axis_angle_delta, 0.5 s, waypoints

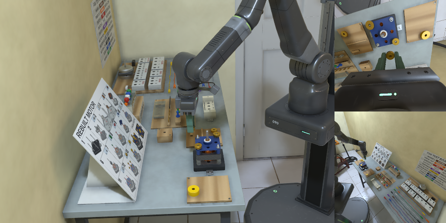R 558 -168 158, 1 0 -100, 82 57 0, 24. Base. Camera 1355 616 826, -58 -66 -47, -71 70 -9

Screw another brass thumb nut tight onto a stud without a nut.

position: -4.4 -1.5 -1.3; rotation: 0.00 0.00 1.00 25.5; gripper: 1.7
base: 0.0 0.0 0.0
